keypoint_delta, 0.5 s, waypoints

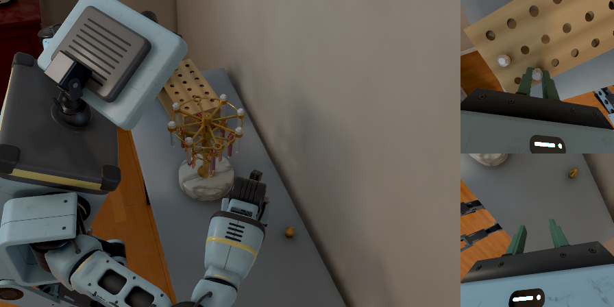R 77 999 659, 1 97 26, 100 1 -7, 45. L -187 1090 1385, 26 97 -5, -20 0 -98, 20. Base. Camera 1220, 3 74 67, 100 -5 0

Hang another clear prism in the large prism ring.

R500500500 L505392488505501519496501480 B500500500
